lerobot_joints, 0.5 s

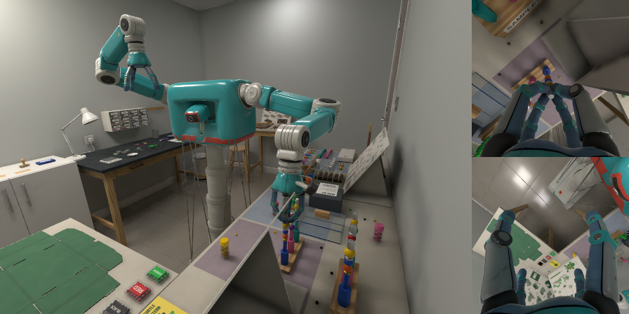R joints 105 35 -49 95 114 -115 2, 349 -61 518, 0 0 -100, 0 100 0, 126, tips 0 -73 123, 72 0 123, 0 72 123, -72 0 123. L joints 19 78 -23 89 -102 76 18, 429 560 160, 16 0 -99, 98 14 16, 8, tips 0 11 123, 11 0 123, 0 -10 123, -10 0 123. Torso joints 542. Base. Camera 935 734 496, -80 -52 -29, -53 85 -5
{"right_j1.pos": 105.3, "right_j2.pos": 35.0, "right_j3.pos": -48.8, "right_j4.pos": 94.7, "right_j5.pos": 113.6, "right_j6.pos": -115.1, "right_j7.pos": 1.6, "right_grip.pos": 100, "right_thumb_x.pos": 0.0, "right_thumb_y.pos": -72.6, "right_thumb_z.pos": 123.2, "right_index_x.pos": 72.4, "right_index_y.pos": 0.0, "right_index_z.pos": 123.3, "right_middle_x.pos": 0.0, "right_middle_y.pos": 72.4, "right_middle_z.pos": 123.3, "right_ring_x.pos": -72.4, "right_ring_y.pos": 0.0, "right_ring_z.pos": 123.3, "left_j1.pos": 19.1, "left_j2.pos": 77.5, "left_j3.pos": -22.8, "left_j4.pos": 89.2, "left_j5.pos": -102.5, "left_j6.pos": 76.4, "left_j7.pos": 18.0, "left_grip.pos": 7, "left_thumb_x.pos": 0.0, "left_thumb_y.pos": 11.3, "left_thumb_z.pos": 123.4, "left_index_x.pos": 11.3, "left_index_y.pos": 0.0, "left_index_z.pos": 123.3, "left_middle_x.pos": 0.0, "left_middle_y.pos": -10.5, "left_middle_z.pos": 123.1, "left_ring_x.pos": -10.5, "left_ring_y.pos": 0.0, "left_ring_z.pos": 123.4, "t1.pos": 542.1, "forward.pos": 0.0, "left.pos": 0.0, "turn_left.pos": 0.0}

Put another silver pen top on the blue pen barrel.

{"right_j1.pos": 105.3, "right_j2.pos": 35.0, "right_j3.pos": -48.8, "right_j4.pos": 94.7, "right_j5.pos": 113.6, "right_j6.pos": -115.1, "right_j7.pos": 1.6, "right_grip.pos": 100, "right_thumb_x.pos": 0.0, "right_thumb_y.pos": -72.5, "right_thumb_z.pos": 123.2, "right_index_x.pos": 72.3, "right_index_y.pos": 0.0, "right_index_z.pos": 123.3, "right_middle_x.pos": 0.0, "right_middle_y.pos": 72.3, "right_middle_z.pos": 123.3, "right_ring_x.pos": -72.3, "right_ring_y.pos": 0.0, "right_ring_z.pos": 123.3, "left_j1.pos": 19.2, "left_j2.pos": 77.4, "left_j3.pos": -22.8, "left_j4.pos": 89.1, "left_j5.pos": -102.5, "left_j6.pos": 76.4, "left_j7.pos": 18.2, "left_grip.pos": 16, "left_thumb_x.pos": 0.0, "left_thumb_y.pos": 16.8, "left_thumb_z.pos": 123.5, "left_index_x.pos": 16.6, "left_index_y.pos": 0.0, "left_index_z.pos": 123.3, "left_middle_x.pos": 0.0, "left_middle_y.pos": -16.3, "left_middle_z.pos": 123.1, "left_ring_x.pos": -16.4, "left_ring_y.pos": 0.0, "left_ring_z.pos": 123.4, "t1.pos": 542.0, "forward.pos": 0.0, "left.pos": 0.0, "turn_left.pos": 0.0}
